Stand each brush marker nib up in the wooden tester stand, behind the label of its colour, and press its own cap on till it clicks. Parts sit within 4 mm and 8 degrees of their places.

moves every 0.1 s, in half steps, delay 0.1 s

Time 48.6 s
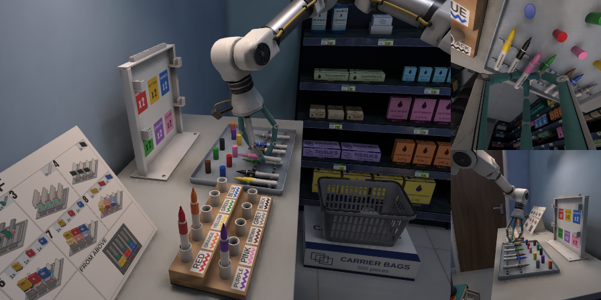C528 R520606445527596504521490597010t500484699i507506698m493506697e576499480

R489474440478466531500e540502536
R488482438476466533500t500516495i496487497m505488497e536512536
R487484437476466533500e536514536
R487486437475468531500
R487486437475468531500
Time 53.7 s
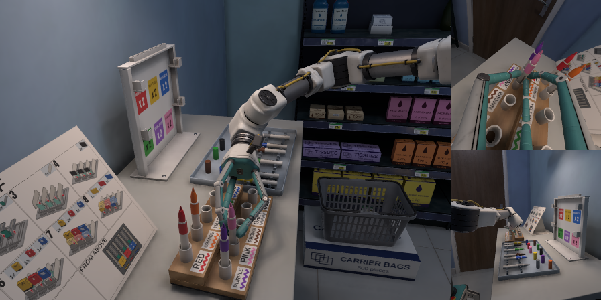C528 R497605368483536408402502519012t500482700i508506699m491505699e580560489

R507478522504506495500t500498499i503501499m498501499
R510470529510512489500t500498500i503501500m497501500
R513466534516520480500i505502500m495502500
R512464537521528474500t500501500i505502501m495502501e514388529
R514466536524532470500i505502501m496502501e513372523
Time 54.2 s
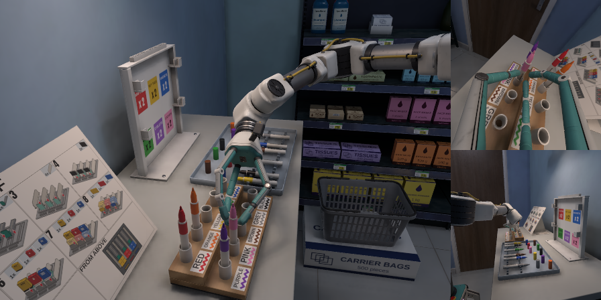C528 R498601374479542412404508526021t500479700i512508698m487507698e582553493

R515470538524532467500m498502501e512370514
R516476540524532467500
R516482542524534467500
R519488543525534469500i501500500m499500500
R517492541525534469500
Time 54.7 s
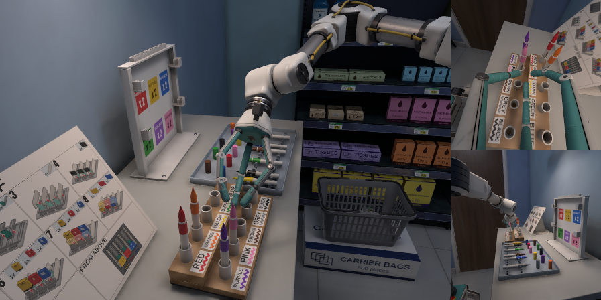C528 R500598383472561426416521549024t500480699i516509699m484509699e584527496

R517496541525534469500
R517498541524534467500
R519498540526534466500
R518498538526532466500e496438476
R516498540527532468500
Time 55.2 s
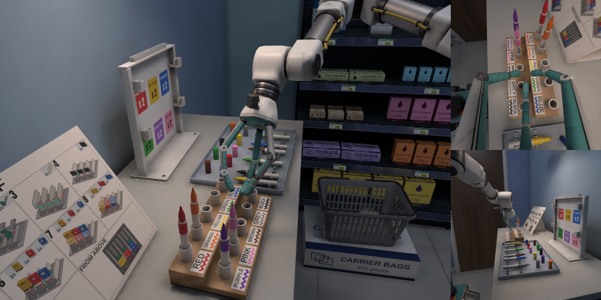C528 R503598393473579444435528571025t500480699i517509699m484509699e586511494

R516500540525532469500
R515500541525534469500
R515500541525534469500
R515500541527534468500
R514500539526532466500
